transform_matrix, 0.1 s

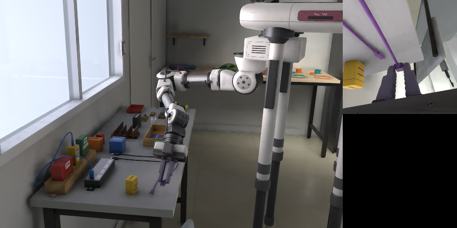R 385 462 872, -9 66 -75, -99 -15 -1, 15. Base. Camera -95 1400 1400, 42 -86 -27, -90 -44 1
matrix: 0.115 -0.989 -0.091 0.385 -0.738 -0.146 0.659 0.462 -0.665 -0.008 -0.747 0.872; gripper: 0.015
base: 0.000 0.000 0.000

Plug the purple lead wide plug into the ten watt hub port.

matrix: 0.005 -1.000 0.009 0.393 -0.797 0.001 0.604 0.462 -0.604 -0.010 -0.797 0.887; gripper: 0.000
